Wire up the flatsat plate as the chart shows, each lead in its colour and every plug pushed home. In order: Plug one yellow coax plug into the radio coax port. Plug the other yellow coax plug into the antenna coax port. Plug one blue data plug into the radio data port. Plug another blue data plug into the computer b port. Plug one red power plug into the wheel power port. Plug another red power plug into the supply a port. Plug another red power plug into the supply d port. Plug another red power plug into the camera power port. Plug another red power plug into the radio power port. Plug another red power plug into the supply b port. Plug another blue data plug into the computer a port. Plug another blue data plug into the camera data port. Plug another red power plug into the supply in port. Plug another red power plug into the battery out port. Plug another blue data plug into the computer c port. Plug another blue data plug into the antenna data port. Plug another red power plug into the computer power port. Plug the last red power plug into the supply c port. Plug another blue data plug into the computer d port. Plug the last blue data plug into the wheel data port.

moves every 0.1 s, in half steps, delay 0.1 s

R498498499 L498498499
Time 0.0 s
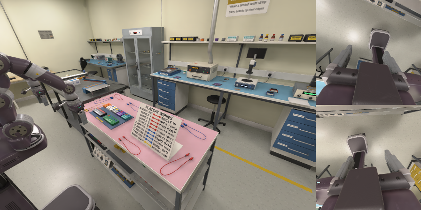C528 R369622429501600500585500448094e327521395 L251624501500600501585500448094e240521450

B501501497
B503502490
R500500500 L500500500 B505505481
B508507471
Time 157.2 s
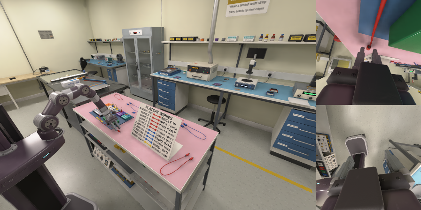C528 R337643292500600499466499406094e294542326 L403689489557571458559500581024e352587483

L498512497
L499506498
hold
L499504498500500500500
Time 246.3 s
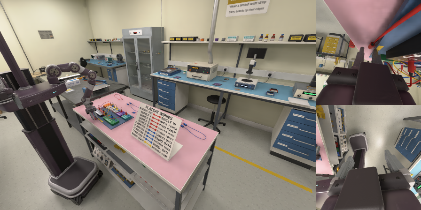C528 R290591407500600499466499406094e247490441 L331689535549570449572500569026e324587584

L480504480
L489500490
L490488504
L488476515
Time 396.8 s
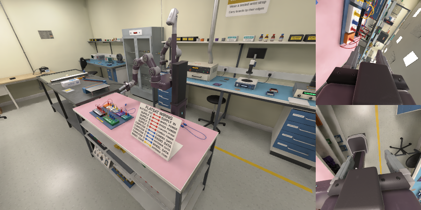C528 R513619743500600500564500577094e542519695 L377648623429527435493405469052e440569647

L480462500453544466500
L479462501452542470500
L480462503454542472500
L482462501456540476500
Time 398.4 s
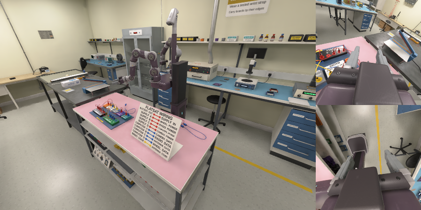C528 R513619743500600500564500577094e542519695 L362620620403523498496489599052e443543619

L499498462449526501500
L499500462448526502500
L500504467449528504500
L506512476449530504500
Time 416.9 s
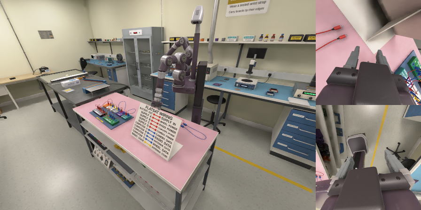C528 R529619703500600501534499594094e572520668 L484664505475581448405470499052e516552550

L544512484524456537500e526500467
Re498498501 L544512484528452539500e523500459
Re500502500 L541510483529448541500e527502457
L541510486529446545500e534510461
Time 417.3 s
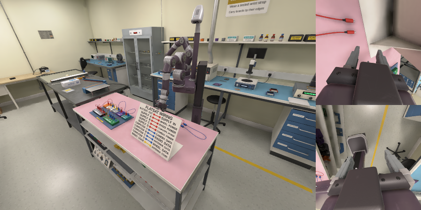C528 R529619703500600500534500594094e572519668 L494667501469583454423449461052e523553543

L541510486531444549500e541514460
Re500500500 L541510486534444549500e541514450
L539508482535442551500
L539508482536440553500
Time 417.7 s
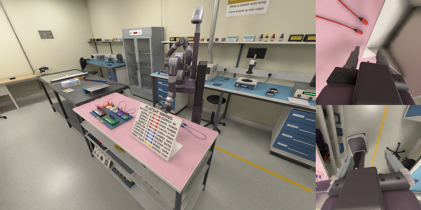C528 R529619703500600500534500594094e572519668 L503669497457580458467443425052e531555533

L537508483538442556500
L536506482538442559500
L537504481538444559500
L537506481536448560500
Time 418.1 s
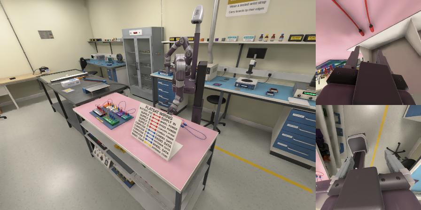C528 R529619703500600500534500594094e572519668 L511671493443571459523466409052e543561521

L529514482531458552500
L518522484523470540500
L505526490512484523500
L497526492504492509500
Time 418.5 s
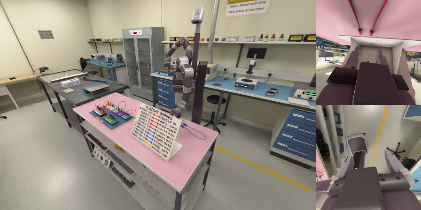C528 R529619703500600500534500594094e572519668 L517675489432558456554499416052e556572514

L495516496
L496508500
hold
hold
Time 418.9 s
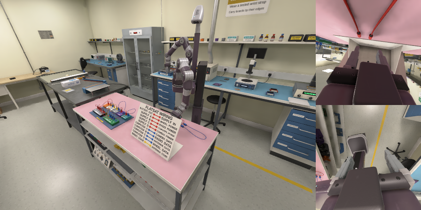C528 R529619703500600501534499594094e572519668 L516679488432557455555500417052e556577512

L501498502
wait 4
L498498501
hold
hold
L499500503
hold
L497504499500500500473
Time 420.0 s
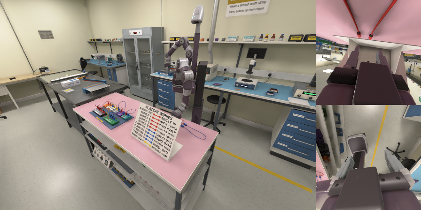C528 R529619703500600501534499594094e572519668 L516679488432557455555500417052e556577512

L492512495
L487522491500498500500
L482532488
L482536488500498500500
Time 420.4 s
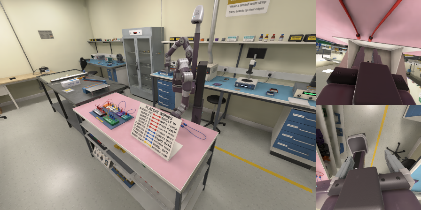C528 R529619703500600501534500594094e572519668 L514682487432557454556500417025e554580511

L487534491500498500500
L495528496
L498520501
L499512503
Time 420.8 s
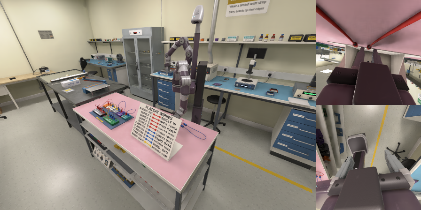C528 R529619703500600501534499594094e572519668 L512689484432557454557501418025e551588510

L499508503
hold
L499506503
hold
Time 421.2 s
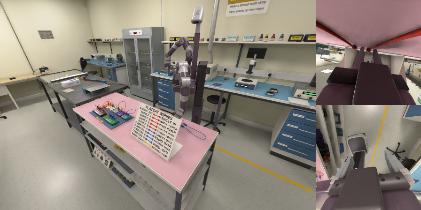C528 R529619703500600501534500594094e572519668 L512690484432556453557500418025e551590510

hold
hold
L498502501
L498500501503500498475
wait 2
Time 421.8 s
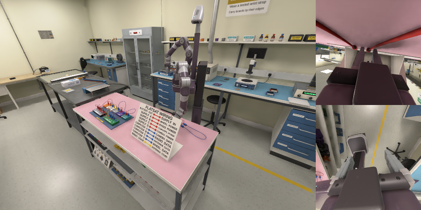C528 R529619703500600501534499594094e572519668 L512690484432557453557500418013e551589510

hold
L499498503
L499488503
L499474503
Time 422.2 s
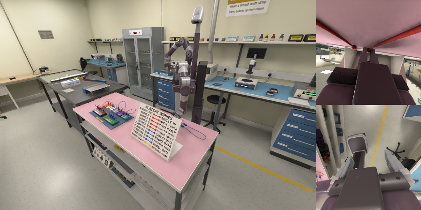C528 R529619703500600501534499594094e572519668 L512691484433558454557500418011e551589510

L503458508500498500500
Re500502500 L506450517498494501500e501454521
L516456540498488501500
L524470563500480500500
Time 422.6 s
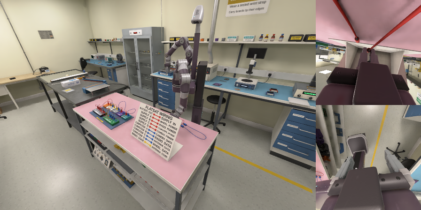C528 R529619703500600501534499594094e572519668 L512683486434558452559500419011e551581512

L531484578500474500500
L533496581500472500500
L527500568498478501500
L518500546500486500500
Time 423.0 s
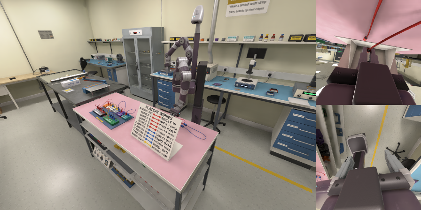C528 R529619703500600501534499594094e572520668 L518679501443558442571500430011e554580517

L510500522500492500500
hold
hold
hold
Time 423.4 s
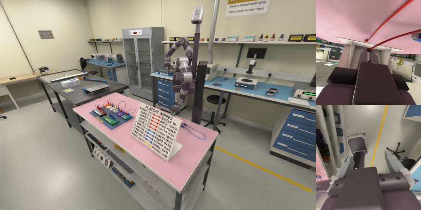C528 R529619703500600501534499594094e572520668 L521679507447557438576500435011e556582519

hold
B507500494
B519500483
B533500471
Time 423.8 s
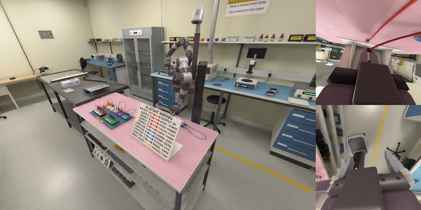C528 R530618704499600501535499593094e572520668 L519679508446557439575501434011e554582520

B545499462
B554499454
B560498448
B563498445
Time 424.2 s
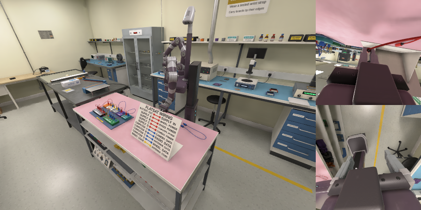C528 R521619717500600501546499589094e561520676 L487679524439558445567500426011e527582530

B562498447
B557499451
B549499457
B539499465
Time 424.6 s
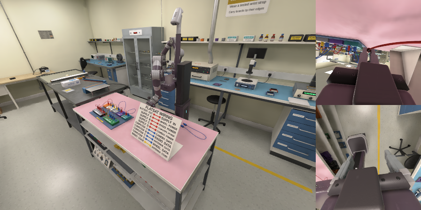C528 R514619735500600501559499581094e548519687 L452679549432558455555500416011e493582549

B527499477
B513500489
hold
hold
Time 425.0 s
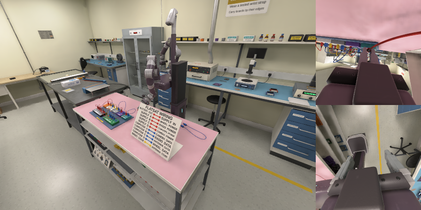C528 R513619743500600500564500577094e542519694 L439679560429557459550500413011e477582560

hold
hold
hold
hold
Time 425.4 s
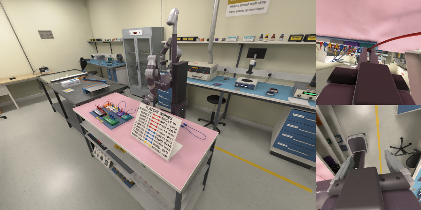C528 R514619741500600501564499577094e542520694 L440679559429557459550500413011e477582560

hold
hold
hold
hold
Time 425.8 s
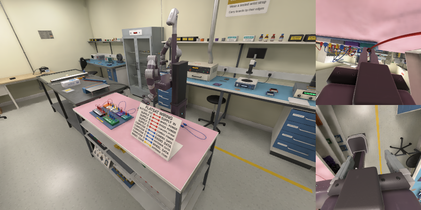C528 R514619742500600501564499577094e542520694 L440679560429557459550500413011e477582560

L496490502493508492500
L492478501483516482500
L487462497470528470500
L482450497458540460500
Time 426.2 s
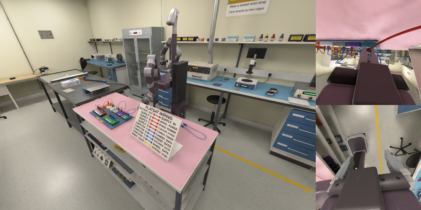C528 R514619742500600501564499577094e542519694 L439676560431560460542489410011e474578561

L478440496450548454500
L476436494445550453500
L476434492444548454500
L475434490445546457500
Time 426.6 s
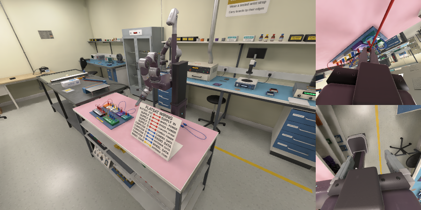C528 R513619742500600501564499577094e542520694 L434663558439567458500447415011e464560570

L475432490447542461500
L473432489447538464500
Re502500501 L471434488448536465500e485446552
L469438488450532467500e484454543
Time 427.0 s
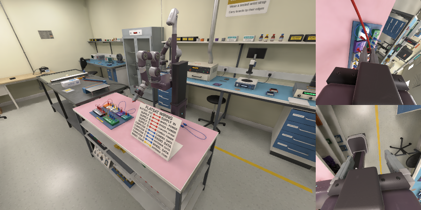C528 R514619742500600501564499577094e542520694 L429649557444565449460425447011e461544584

Re498496503 L461452488456530466500e481466538
L450468487460530464500
L441484485467528462500
L434492484468524463500
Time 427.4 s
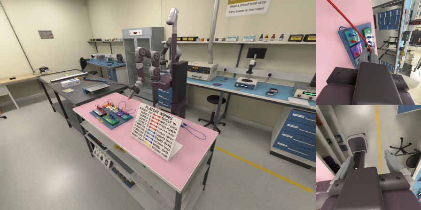C528 R514619742500600501564500577094e542519694 L419640554449562441432428483011e456537592

L431498485472522464500
L433500486476520466500
L431498487479516469500
L433498489480514470500
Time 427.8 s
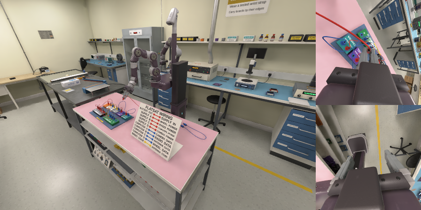C528 R513619742500600501564500577094e542519694 L405640551456563436415448507011e447537595

L434498487484514472500
L433498486488512473500
L433500486491512475500
L433502489494512478500
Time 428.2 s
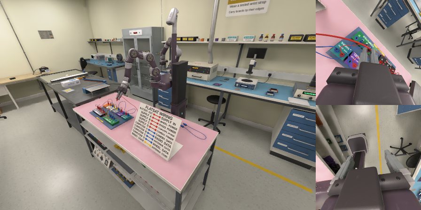C528 R513619742500600501564500577094e542519694 L390640548464564432407468520011e437540596

L437508490499512479500
L442518490501512478500
L451534492506514476500
L456546494507516475500
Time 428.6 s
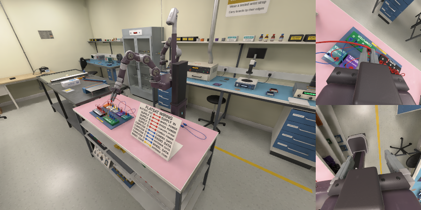C528 R513619742500600501564500577094e542519694 L376644546469569435405484528011e429544595

L459554494510516477500
L461556495510518480500
L464558495509518485500
L468560496510518487500
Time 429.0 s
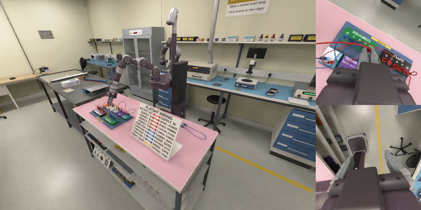C528 R513619742500600501564500577094e542519694 L366656545474578443408497539011e421554591

L478562499508514493500
L488560499504508498500
L498550499
L503536500500502500500
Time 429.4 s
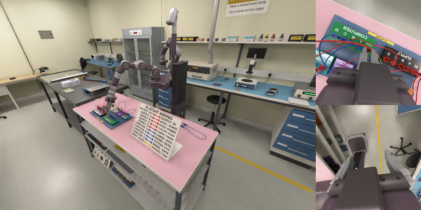C528 R513619742500600501564499577094e542519694 L361669544474582449411500546011e416565588

L506520499
L506508499
L503502500
hold
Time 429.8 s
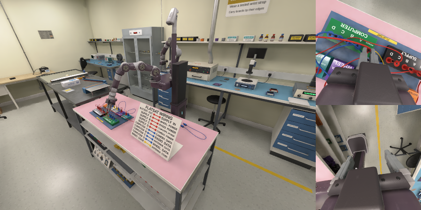C528 R513619742500600501564499577094e542519694 L362673544473582449411500546011e415570587

hold
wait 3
L506496499
hold
hold
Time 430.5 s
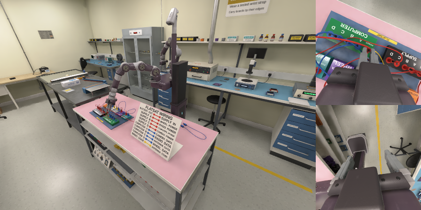C528 R513619742500600501564499577094e542519694 L362673544473582449411500546011e415570587

hold
L506508499
L507518498
L506520499
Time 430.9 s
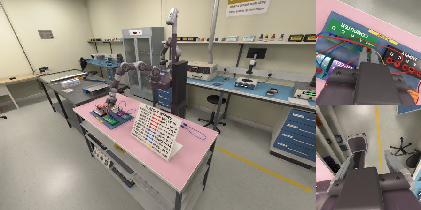C528 R513619742500600501564499577094e542519694 L362674544474582449411500546011e415570587

L503516500
L504512501
L502508501
L502508501
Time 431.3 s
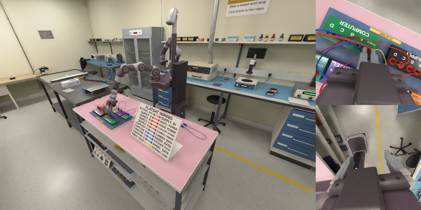C528 R513619742500600501564499577094e542519694 L363678543474582449411500546011e415574587

L502510501
hold
hold
hold
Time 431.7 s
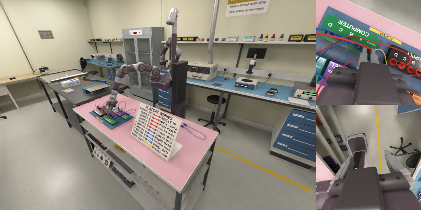C528 R513619742500600501564499577094e542519694 L362680543473581449411500546011e414576587

L504508501
L504512501
L504516501
L504518501
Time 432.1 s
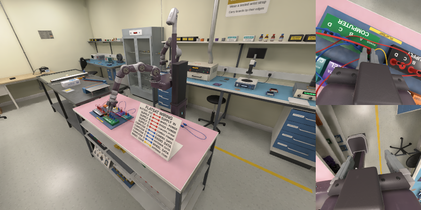C528 R513619742500600501564500577094e542519694 L362680543473581448411500546011e414576587

L504518501
hold
hold
hold
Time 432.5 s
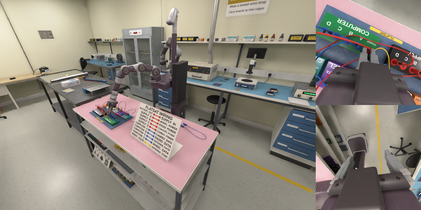C528 R514619742500600501564500577094e542519694 L362681543473581448411500546011e414578587

L504512501
hold
L504514501
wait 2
L504508501
L504502501504500498514
L504502501504500498513
hold
